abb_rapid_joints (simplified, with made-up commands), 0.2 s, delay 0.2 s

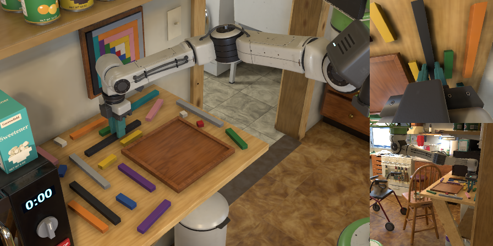R joints 68 80 -97 72 82 -81 -23, 835 -393 1017, 0 0 -100, 49 -87 0, 19. Torso joints 572. Base. Camera 1024 779 1921, -27 -76 -60, -94 33 0
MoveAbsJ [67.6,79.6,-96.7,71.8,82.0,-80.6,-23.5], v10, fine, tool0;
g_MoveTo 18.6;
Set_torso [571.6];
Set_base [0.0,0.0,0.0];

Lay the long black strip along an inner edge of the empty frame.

MoveAbsJ [71.7,83.1,-95.6,81.5,83.9,-83.7,-18.0], v200, fine, tool0;
g_MoveTo 0.0;
Set_base [-0.1,0.1,0.0];
